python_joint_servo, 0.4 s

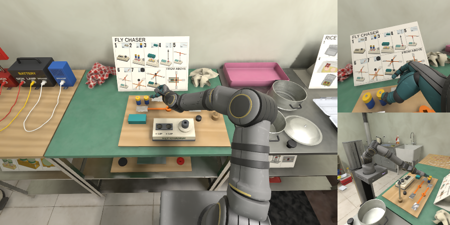R joints 15 51 41 98 11 -22 26, 626 239 116, 31 77 -56, 93 -37 0, 27, tips 13 11 105, 13 66 105, 5 36 62. Torso joints 551. Base. Head 1 50. Camera 17 160 698, 64 1 -77, 1 -100 0
arm.servo_j([0.262, 0.885, 0.719, 1.705, 0.188, -0.384, 0.446])
arm.gripper.move(0.027)
arm.move_thumb(0.013, 0.011, 0.105)
arm.move_index(0.013, 0.066, 0.105)
arm.move_middle(0.005, 0.036, 0.062)
torso.move(0.551)
base.move(0.000, 0.000, 0.000)
head.move(0.010, 0.880)

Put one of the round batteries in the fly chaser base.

arm.servo_j([0.149, 0.951, 0.633, 1.604, 0.248, -0.372, 0.395])
arm.gripper.move(0.028)
arm.move_thumb(0.012, 0.011, 0.104)
arm.move_index(0.012, 0.068, 0.105)
arm.move_middle(0.005, 0.036, 0.063)
head.move(0.009, 0.880)
